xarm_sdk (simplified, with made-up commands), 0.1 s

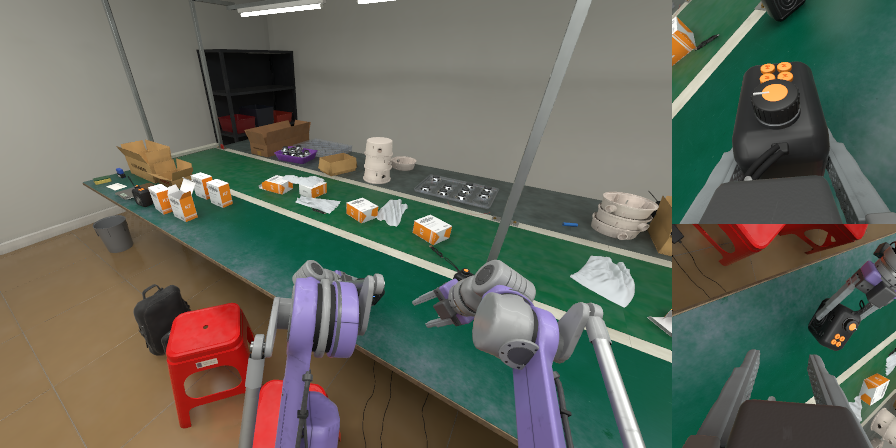R 265 515 245, -18 55 -82, -35 74 57, 46. L 182 741 103, 75 24 -62, 1 -94 -35, 60. Camera -24 89 769, 15 85 -51, 99 -17 0
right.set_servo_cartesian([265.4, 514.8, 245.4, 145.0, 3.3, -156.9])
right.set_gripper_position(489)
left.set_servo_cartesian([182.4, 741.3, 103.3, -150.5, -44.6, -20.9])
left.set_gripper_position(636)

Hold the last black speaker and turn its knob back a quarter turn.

right.set_servo_cartesian([265.3, 514.9, 245.2, 145.0, 3.3, -156.9])
left.set_servo_cartesian([158.1, 793.3, 98.9, -152.7, -49.2, -10.7])
left.set_gripper_position(530)
